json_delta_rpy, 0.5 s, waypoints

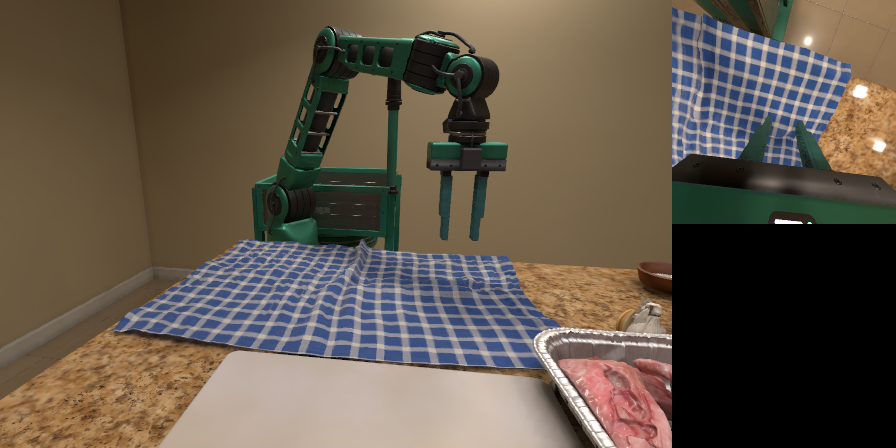R 672 402 1003, 0 -1 -100, -15 99 -1, 44. Camera 1426 323 1207, -95 -20 -25, -20 98 0

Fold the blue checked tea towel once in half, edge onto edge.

{"arm": {"position": {"x": -108.9, "y": 109.2, "z": -20.5}, "rotation": {"roll": 0.3, "pitch": 0.4, "yaw": 1.2}}}
